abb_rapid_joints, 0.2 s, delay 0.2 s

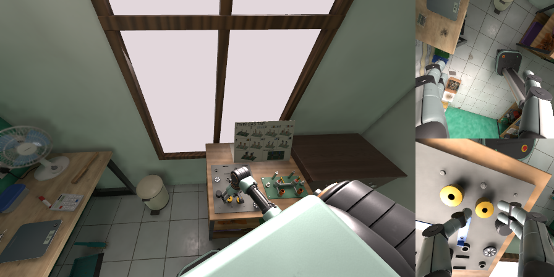R joints -12 14 97 20 -85 -87, 350 -287 47, 0 10 -99, 4 99 10, 44, tips 0 -31 145, 12 30 147, -12 30 147. L joints 25 82 114 -87 115 -63, 389 453 521, 1 -1 -100, 0 -100 1, 126, tips 0 75 145, 12 -74 147, -12 -74 147. Torso joints 899. Base. Head -26 46. Camera 125 -34 862, 63 -30 -72, -43 -90 0
T_ROB_R: MoveAbsJ [-11.6,13.8,96.7,19.6,-84.6,-86.5], vmax, fine, tool0;
T_ROB_R: g_MoveTo 43.5;
T_ROB_R: Set_thumb [0.0,-30.8,145.4];
T_ROB_R: Set_index [11.5,29.6,146.6];
T_ROB_R: Set_middle [-11.5,30.1,146.8];
T_ROB_L: MoveAbsJ [24.5,81.6,114.2,-86.9,114.7,-63.3], vmax, fine, tool0;
T_ROB_L: g_MoveTo 126.1;
T_ROB_L: Set_thumb [0.0,75.1,145.4];
T_ROB_L: Set_index [11.5,-74.1,146.5];
T_ROB_L: Set_middle [-11.5,-74.1,146.5];
Set_torso [898.8];
Set_base [0.0,0.0,0.0];
Set_head [-25.7,45.9];

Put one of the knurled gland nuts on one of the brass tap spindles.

T_ROB_R: MoveAbsJ [-11.1,13.2,94.1,19.1,-82.7,-87.4], vmax, fine, tool0;
T_ROB_R: g_MoveTo 43.4;
T_ROB_R: Set_index [11.5,29.7,146.3];
T_ROB_R: Set_middle [-11.5,29.5,146.1];
T_ROB_L: MoveAbsJ [24.6,81.5,114.2,-86.9,114.8,-63.3], vmax, fine, tool0;
Set_base [-0.1,-0.1,0.0];
